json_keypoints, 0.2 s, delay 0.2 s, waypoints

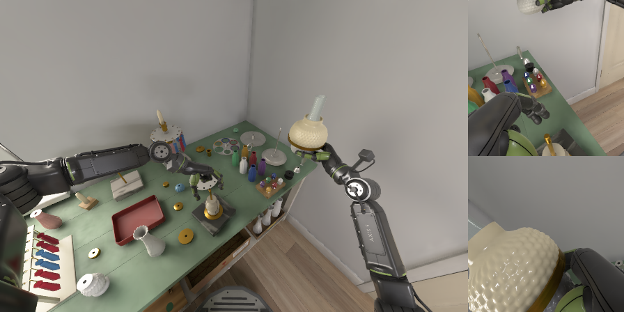R 563 -253 291, 56 82 -11, 83 -56 0, 72, tips 15 5 124, 23 91 125, 5 93 125, -10 43 56, -22 41 51. L 438 95 177, -36 -23 -90, -54 84 0, 76, tips 15 -1 124, 23 -92 125, 7 -92 125, -10 -40 66, -21 -39 60. Base. Head 1 43. Camera 107 0 666, 73 1 -68, 1 -100 0
{"right": {"points": [495.6, -351.6, 304.4, 524.8, -227.2, 291.0, 600.6, -278.8, 291.1], "thumb": [14.7, 5.2, 124.2], "index": [23.5, 91.2, 125.5], "middle": [5.2, 92.6, 125.4], "ring": [-10.0, 42.9, 56.2], "little": [-22.1, 41.4, 50.8]}, "left": {"points": [480.9, 123.2, 285.4, 411.7, 135.3, 176.9, 463.4, 54.7, 177.2], "thumb": [15.5, -1.4, 123.9], "index": [23.4, -92.0, 125.2], "middle": [6.5, -92.3, 125.1], "ring": [-9.8, -40.0, 65.9], "little": [-21.5, -39.1, 59.6]}, "base": [0.0, 0.0, 0.000], "head": [0.012, 0.750]}

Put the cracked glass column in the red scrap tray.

{"right": {"points": [495.3, -351.4, 306.4, 530.4, -231.0, 292.8, 594.3, -274.5, 293.1], "thumb": [20.6, 61.2, 107.2], "index": [20.0, 60.0, 122.5], "middle": [6.2, 61.7, 119.3], "ring": [-10.6, 42.1, 56.6], "little": [-21.8, 41.5, 50.8]}, "left": {"points": [480.8, 122.9, 239.3, 411.8, 135.0, 130.7, 463.7, 54.4, 131.1], "thumb": [15.5, -0.4, 124.6], "index": [23.7, -92.5, 125.3], "middle": [6.5, -93.5, 125.0], "ring": [-9.9, -40.1, 65.8], "little": [-21.3, -39.1, 59.4]}, "base": [0.2, -0.2, 0.000], "head": [0.001, 0.734]}
